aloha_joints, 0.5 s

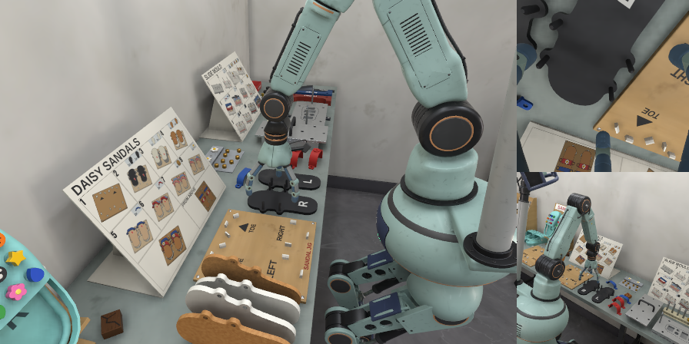R joints 0 16 130 0 23 -90, 341 1 63, 1 0 -100, -1 100 0, 131, tips 0 -74 147, 63 37 146, -63 37 146. Torso joints 203. Base. Camera 201 724 587, 21 -81 -54, -97 -24 -1
[-0.003, 0.285, 2.261, -0.006, 0.404, -1.571, 0.92, 0.000, -0.074, 0.147, 0.063, 0.037, 0.146, -0.063, 0.037, 0.146, 0.203, 0.000, 0.000, 0.000]

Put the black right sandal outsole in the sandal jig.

[0.006, 0.394, 2.262, 0.003, 0.294, -1.589, 0.92, 0.000, -0.073, 0.146, 0.063, 0.037, 0.146, -0.063, 0.036, 0.146, 0.203, 0.000, 0.000, 0.000]
